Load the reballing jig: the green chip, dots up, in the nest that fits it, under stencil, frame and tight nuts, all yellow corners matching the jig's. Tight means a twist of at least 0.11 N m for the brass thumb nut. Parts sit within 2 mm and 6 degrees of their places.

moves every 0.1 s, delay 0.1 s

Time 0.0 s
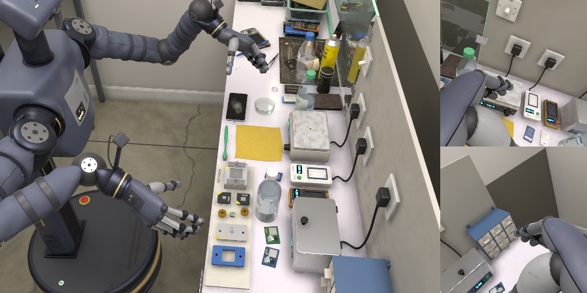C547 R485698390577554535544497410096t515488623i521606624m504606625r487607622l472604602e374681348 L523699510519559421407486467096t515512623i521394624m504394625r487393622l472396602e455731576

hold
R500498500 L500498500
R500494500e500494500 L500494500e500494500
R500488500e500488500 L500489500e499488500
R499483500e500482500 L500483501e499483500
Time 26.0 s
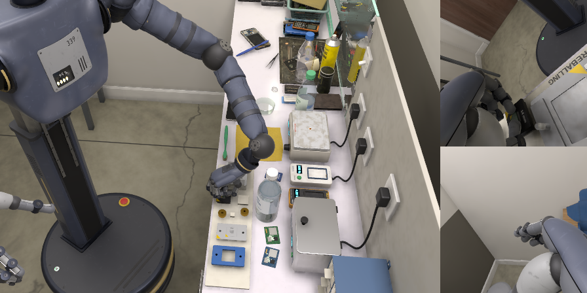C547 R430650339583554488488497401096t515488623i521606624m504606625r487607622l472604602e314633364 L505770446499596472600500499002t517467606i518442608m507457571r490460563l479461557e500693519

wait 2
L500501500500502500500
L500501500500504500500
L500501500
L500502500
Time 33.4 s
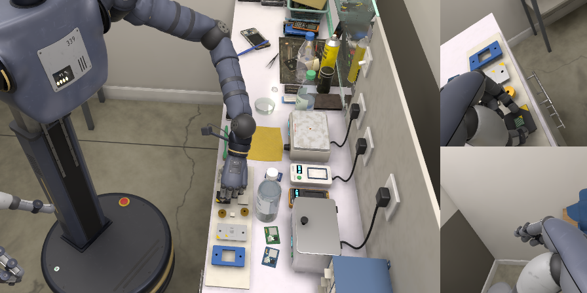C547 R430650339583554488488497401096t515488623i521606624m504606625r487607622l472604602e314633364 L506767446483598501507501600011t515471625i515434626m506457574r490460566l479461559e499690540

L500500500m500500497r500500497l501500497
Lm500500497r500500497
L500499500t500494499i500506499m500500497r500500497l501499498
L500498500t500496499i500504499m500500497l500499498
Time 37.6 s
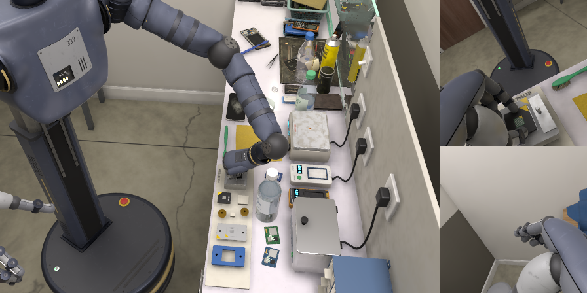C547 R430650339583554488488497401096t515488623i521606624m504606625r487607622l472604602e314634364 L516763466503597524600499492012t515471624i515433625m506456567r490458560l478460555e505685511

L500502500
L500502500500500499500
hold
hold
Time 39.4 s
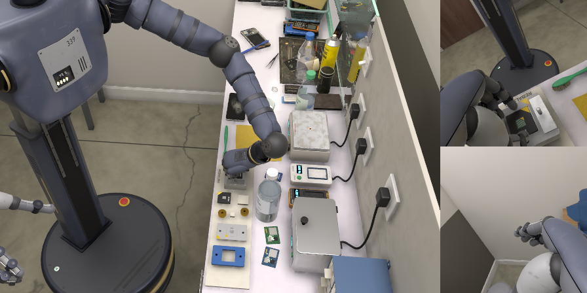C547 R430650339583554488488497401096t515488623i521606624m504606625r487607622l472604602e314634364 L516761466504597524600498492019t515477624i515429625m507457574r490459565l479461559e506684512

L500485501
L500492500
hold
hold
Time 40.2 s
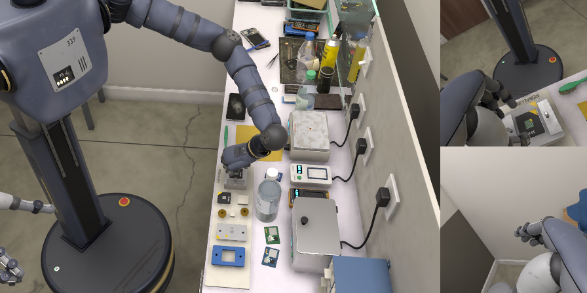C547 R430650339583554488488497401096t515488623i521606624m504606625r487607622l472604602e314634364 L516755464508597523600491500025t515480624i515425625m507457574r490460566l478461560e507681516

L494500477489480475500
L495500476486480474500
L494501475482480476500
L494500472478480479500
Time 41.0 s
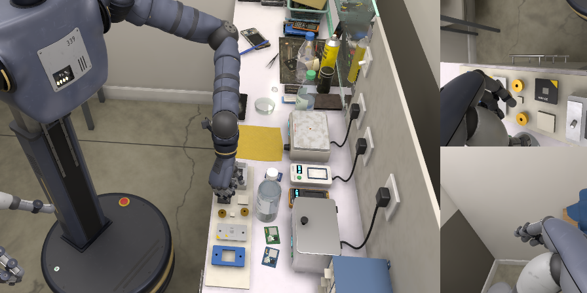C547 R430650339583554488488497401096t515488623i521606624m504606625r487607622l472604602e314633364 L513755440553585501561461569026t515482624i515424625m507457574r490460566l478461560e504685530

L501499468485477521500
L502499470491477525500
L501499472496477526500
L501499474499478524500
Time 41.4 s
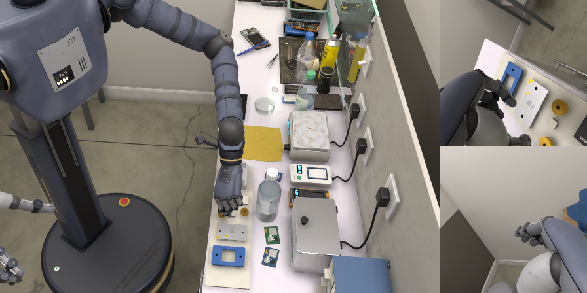C547 R430650339583554488488497401096t515488623i521606624m504606625r487607622l472604602e314633364 L512754426528596495538494592026t515482624i515424625m507457574r490460566l478461560e501691527

L500499478501481518500
L500499483502485511500
L500499490501492505500
hold
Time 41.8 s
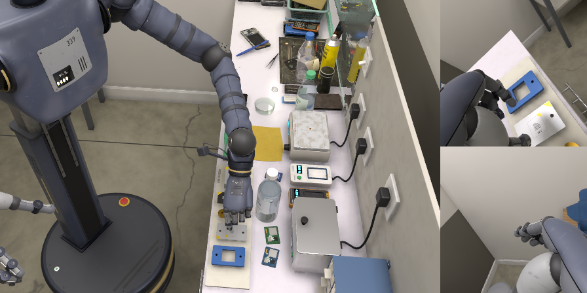C547 R430650339583554488488497401096t515488623i521606624m504606625r487607622l472604602e314633364 L512754416502600500511500599026t515482624i515424625m507457574r490460566l478461560e500694517

hold
L500500501500500500500
L500502501
L501510502500499500500
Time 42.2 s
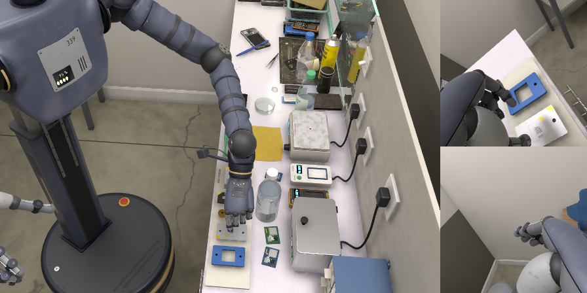C547 R430650339583554488488497401096t515488623i521606624m504606625r487607622l472604602e314633364 L512754415500600500509500600026t515482624i515424625m507457574r490460566l478461560e499694516

L501518502
L501524502
L501525501
L500521501
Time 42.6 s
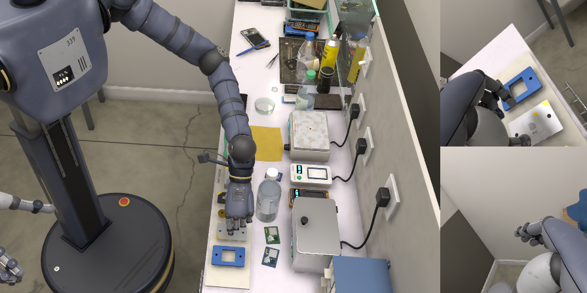C547 R430650339583554488488497401096t515488623i521606624m504606625r487607622l472604602e314633364 L512761416500600500508500600026t515482624i515424625m507457574r490460566l478461560e498696515

L500516501
L500510500
L500506500
hold
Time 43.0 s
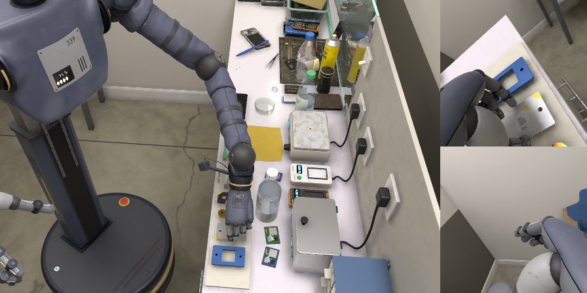C547 R430650339583554488488497401096t515488623i521606624m504606625r487607622l472604602e314633364 L512768416500600500508500600026t515482624i515424625m507457574r490460566l478461560e495699514

hold
hold
Lt500494500i500505500
hold
Li500505500
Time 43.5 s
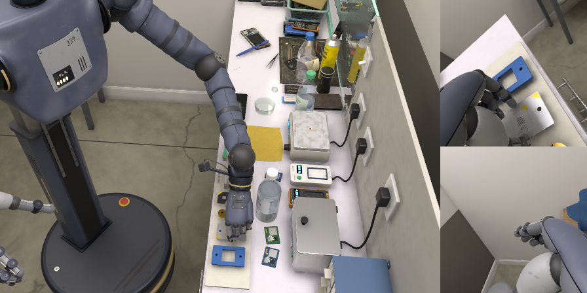C547 R430650339583554488488497401096t515488623i521606624m504606625r487607622l472604602e314633364 L512769416500600500508500600023t515480624i515426625m507457574r490460566l478461560e495699514

Lt500498500i500502500
Lt500494499i500506499m500500498r500500498l501499498
Lt501493499i501507499m500500497r500500497
Lm500500497r500500497l501500497
Lm500500497r500500497l500500498
L500500500m500500497r500500497l500500498
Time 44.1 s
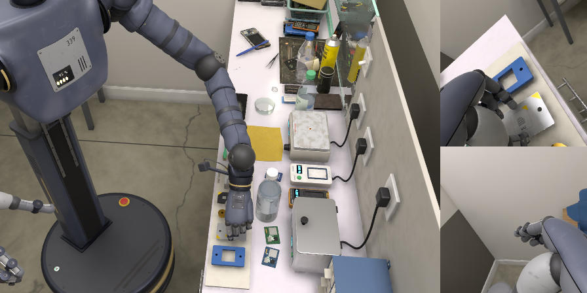C547 R430650339583554488488497401096t515488623i521606624m504606625r487607622l472604602e314633364 L512769416500600499508501600020t515478624i515428625m507457571r490460563l479460557e495699514

Lm500500497r500500497l500500498
L500498500
L500494500m500500497r500499498l501499498
L500490500e505494503
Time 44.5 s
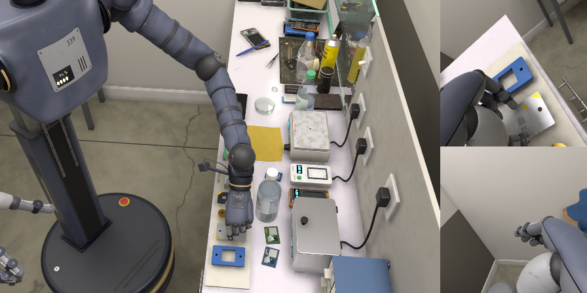C547 R430650339583554488488497401096t515488623i521606624m504606625r487607622l472604602e314633364 L512768416500600500508500600020t515478624i516428626m507457568r490460560l479461555e495699514

L500487500
L500489500m500499499r500499498l500499499
L500494500
hold
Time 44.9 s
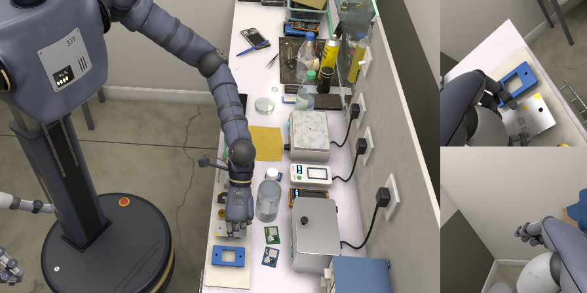C547 R430650339583554488488497401096t515488623i521606624m504606625r487607622l472604602e314633364 L512764416500600499508500600020t515478624i516428626m507456565r490459558l479459553e497697515

L500500500
hold
L500495500
L500487501
L500481503500502500500
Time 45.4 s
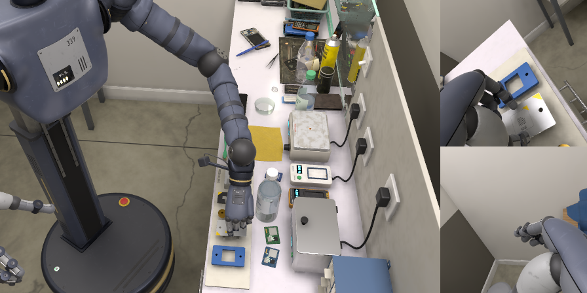C547 R430650339583554488488497401096t515488623i521606624m504606625r487607622l472604602e314633364 L512763416500600500508500600021t515478624i516428626m507456565r490458557l479459552e498697515

L500481508500506500500
L500484515500513501500
L499489523500521501500
L499493530501527502500
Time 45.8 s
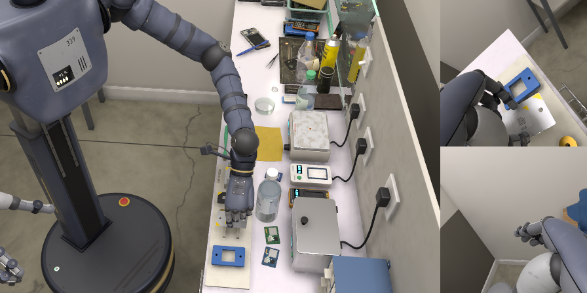C547 R430650339583554488488497401096t515488623i521606624m504606625r487607622l472604602e314633364 L512755420500600500518500598021t515478624i516428626m507456565r490458557l479459552e500693519

L499496534501531502500
L500498536501533502500
L500499535501533502500
L502499535502533502500
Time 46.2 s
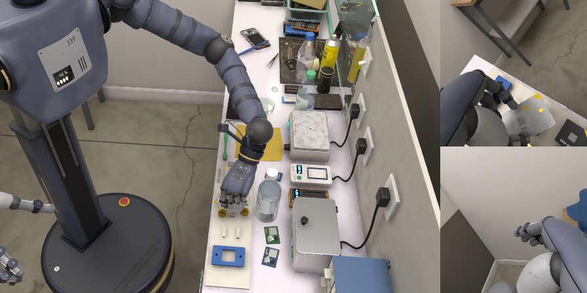C547 R430650339583554488488497401096t515488623i521606624m504606625r487607622l472604602e314633364 L511753434498600501558500582021t515478624i516429626m507456565r490458557l479459552e502690523

L504499536502533501500
L505499536502533501500
L506499535503533501500e507489494
L506499534503532501500
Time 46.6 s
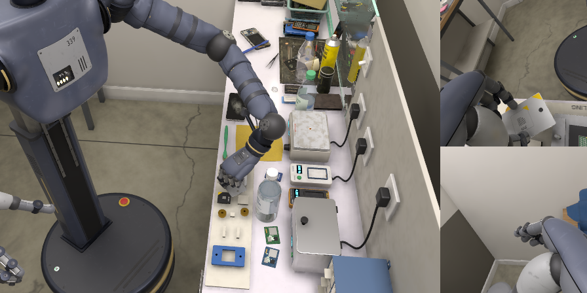C547 R430650339583554488488497401096t515488623i521606624m504606625r487607622l472604602e314633364 L513752449498600503589500545021t515478624i516429626m507456565r490458557l479459552e503688523

L507499532503530501500
L506499527502526500500
L505500520502520500500
L503500513502512500500
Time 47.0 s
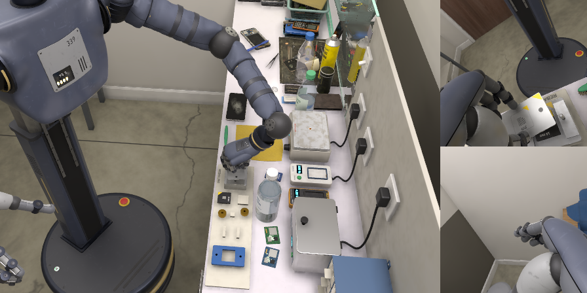C547 R430650339583554488488497401096t515488623i521606624m504606625r487607622l472604602e314633364 L515752463500600507600500503021t515478624i516429626m507456565r490458557l479459552e506684523

hold
hold
L500500500
hold
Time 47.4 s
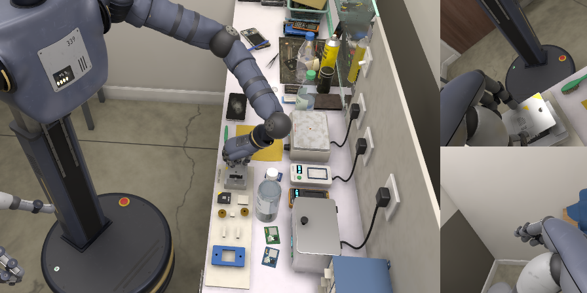C547 R430650339583554488488497401096t515488623i521606624m504606625r487607622l472604602e314633364 L516752466500600508600500493021t515478624i516429626m507456565r490458557l479459552e506683522

L500503500
L500508500
L500512501
L500512500
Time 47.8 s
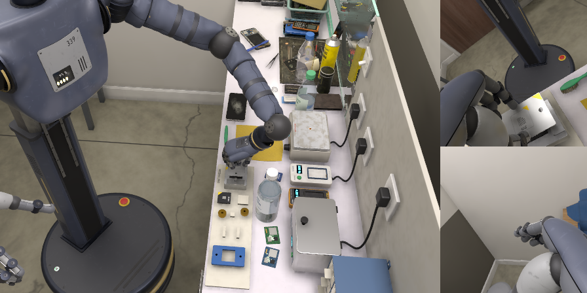C547 R430650339583554488488497401096t515488623i521606624m504606625r487607622l472604602e314633364 L516754466500600508600500493021t515478624i516429626m507456565r490458557l479459552e506684522

L500509500
L500507500
L500505501
L499503500
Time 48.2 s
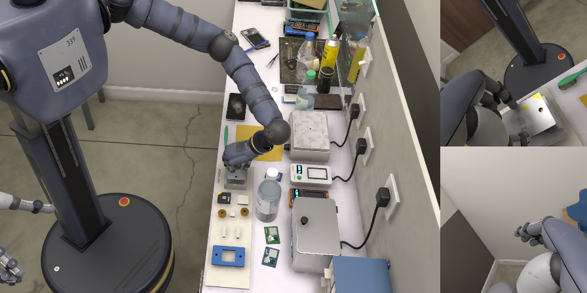C547 R430650339583554488488497401096t515488623i521606624m504606625r487607622l472604602e314633364 L516758466500600508600500493021t515478624i516429626m507456565r490458557l479459552e505686520

L500503500
L500503500
L500503500
L500504500
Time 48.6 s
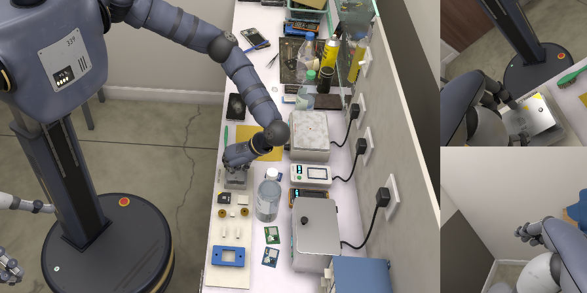C547 R430650339583554488488497401096t515488623i521606624m504606625r487607622l472604602e314633364 L516759466500600508600500493021t515478624i516429626m507456565r490458557l479459552e504686520

L500505500
L500505500
L500505500
L500505500
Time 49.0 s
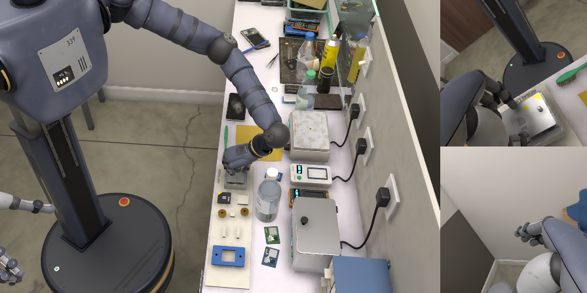C547 R430650339583554488488497401096t515488623i521606624m504606625r487607622l472604602e314633364 L516761466500600508600500493021t515478624i516429626m507456565r490458557l479459552e504687519

L500504500
hold
L500501500
hold
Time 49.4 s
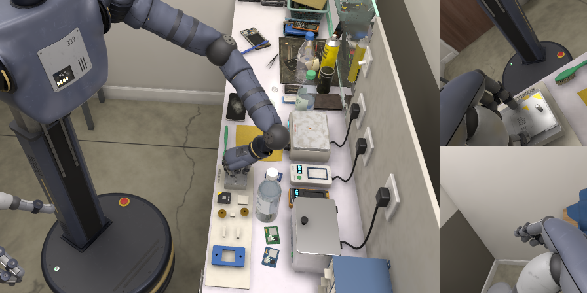C547 R430650339583554488488497401096t515488623i521606624m504606625r487607622l472604602e314633364 L516763466500600508600500493021t515478624i516429626m507456565r490458557l479459552e504688518

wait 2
Lt500496499i500504499m500500502r500500502l500501501
Lt500501500i500499500m500500506r500501504l500502504
Lt500505500i500495500m500502508r500501508l501503504
Lt500506500i500494500m500501507l500501505
Ll500500504
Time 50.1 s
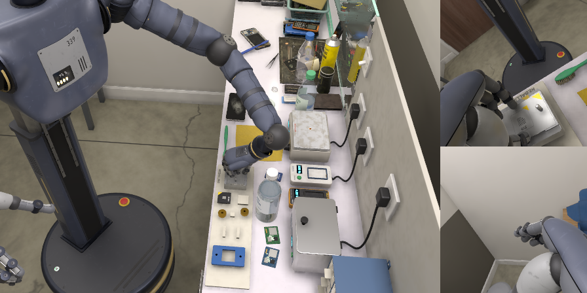C547 R430650339583554488488497401096t515488623i521606624m504606625r487607622l472604602e314633364 L516763466500600508600500493022t515479624i516427625m507457570r490459562l479461556e504688518

Li500499500l500500502
hold
hold
L500497501
L500494501
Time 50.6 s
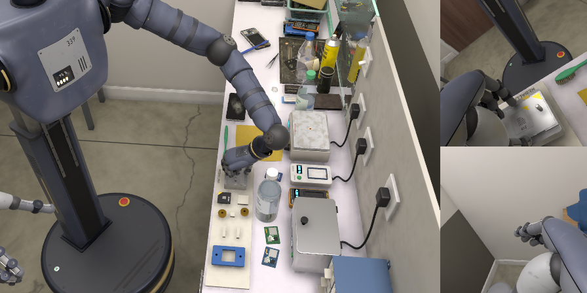C547 R430650339583554488488497401096t515488623i521606624m504606625r487607622l472604602e314633364 L516763466500600508600500493028t515483624i515423625m507457574r490459566l479461559e504688518

L500490500
L500487500
L500485500
L500485500
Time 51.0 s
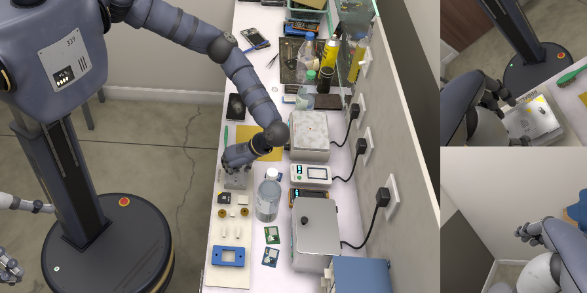C547 R430650339583554488488497401096t515488623i521606624m504606625r487607622l472604602e314633364 L516759466500600508600500493028t515483624i515423625m507457574r490459566l479461559e504686520

L500491500
hold
hold
hold
Lt500503501i500496501m499500504
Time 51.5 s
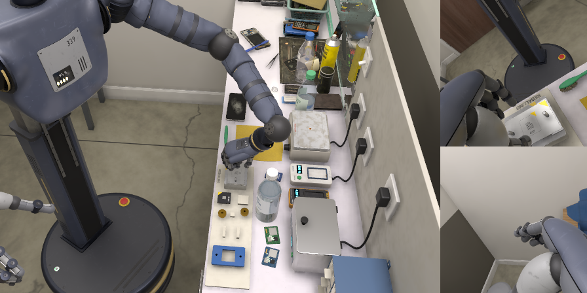C547 R430650339583554488488497401096t515488623i521606624m504606625r487607622l472604602e314633364 L516755466500600508600500493028t515483624i515423625m507457574r490459566l479461559e505685521

Lt500512501i502486501m499498520
Lt500521500i505481500m498477541
Lt500523498i507477498m500445544
Lt500517497i506485498m501447527
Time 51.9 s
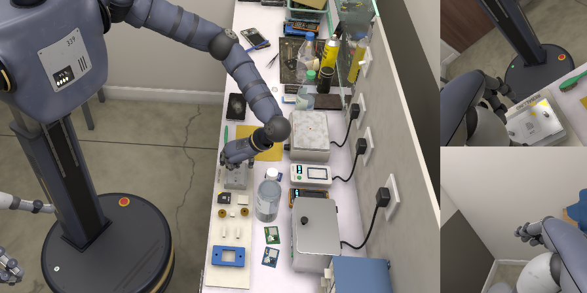C547 R430650339583554488488497401096t515488623i521606624m504606625r487607622l472604602e314633364 L516755466500600508600500493059t515500625i519406626m504445609r490459566l479461559e505685521

Li504492498m502465508
Lm501484499
Lt500501500
hold
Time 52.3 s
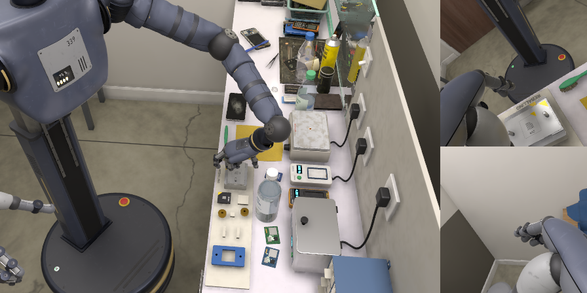C547 R430650339583554488488497401096t515488623i521606624m504606625r487607622l472604602e314633364 L516755466500600508600500493096t515512623i524396625m506396625r490459566l479461559e505685521

Lm500498500
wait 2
L500499499499500499500t500497501i500501501m500502501
L498499492496495495500t500486501i500509500m500511500e501497507
L496500483492489491500t500484501i500512500m500512500e500497515
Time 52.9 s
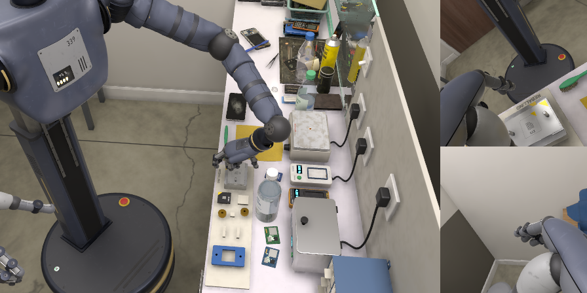C547 R430650339583554488488497401096t515488623i521606624m504606625r487607622l472604602e314633364 L516755466501600508600500493096t515512623i524396625m506394625r490459566l479461559e505685522

L494502476485483486500t500488500i500511500m500512500
L494502472479480482500t500498500i500502500m500503500
L493501470473480482500t500488500i499508501m500509500r500500498l500499499
L493501468469480485500t500497500i500501500m500501500r500501500l500499500
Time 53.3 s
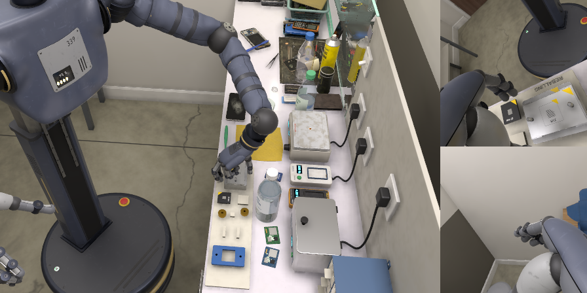C547 R430650339583554488488497401096t515488623i521606624m504606625r487607622l472604602e314633364 L515756456521597491597481517073t515496624i524409625m506407625r490459566l479461559e503685532

L493501466467480490500t500490500i500504500m500504500r500500499l500500499
L493501462467480495500t500505500i500499500m500501500r500500501l501500501
L494501455470479504500m500501500
L494501450475477514500i500499500
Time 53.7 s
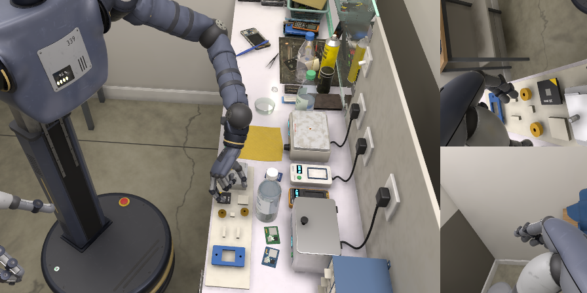C547 R430650339583554488488497401096t515488623i521606624m504606625r487607622l472604602e314633364 L513756440543581460583482554062t515489625i524413626m506412625r490460565l479461559e496692543

L496500449486476523500
L497499450498477528500
L498498453508478529500
L498499457514478528500
